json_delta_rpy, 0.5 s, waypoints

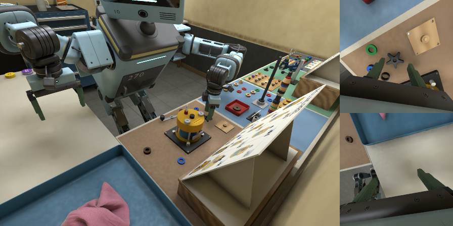R 295 -439 211, 0 0 -100, 0 -100 0, 110. L 469 131 37, -1 0 -100, 76 -65 0, 62. Base. Camera 862 -513 577, -57 55 -61, 66 75 6

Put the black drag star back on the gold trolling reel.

{"right": {"position": {"x": -0.1, "y": -0.3, "z": -0.2}}, "left": {"position": {"x": 0.0, "y": -0.3, "z": -22.0}, "rotation": {"roll": 0.0, "pitch": 0.0, "yaw": 1.9}}, "base": {"forward": 0.0, "left": 0.2, "turn_left": 0.0}}
